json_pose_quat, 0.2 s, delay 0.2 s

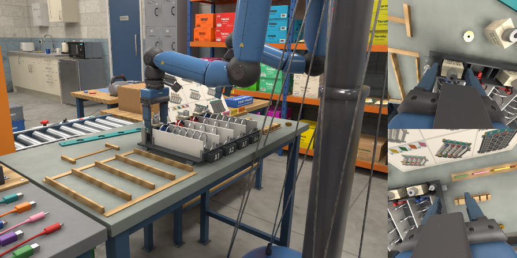R 385 -90 991, 22 -1 -97, 0 -100 1, 58. L 417 274 932, 0 0 -100, 0 -100 0, 67. Base. Camera -388 1047 1219, 61 -75 -27, -77 -64 1
{"right": {"position": [0.385, -0.090, 0.991], "rotation": [0.004, 0.994, 0.002, 0.112], "gripper": 0.058}, "left": {"position": [0.417, 0.274, 0.932], "rotation": [0.000, 1.000, 0.001, 0.001], "gripper": 0.067}, "base": [0.000, 0.000, 0.000]}

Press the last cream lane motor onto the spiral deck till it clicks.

{"right": {"position": [0.384, -0.090, 0.991]}, "left": {"position": [0.429, 0.274, 0.989], "rotation": [0.000, 1.000, -0.021, 0.002]}}
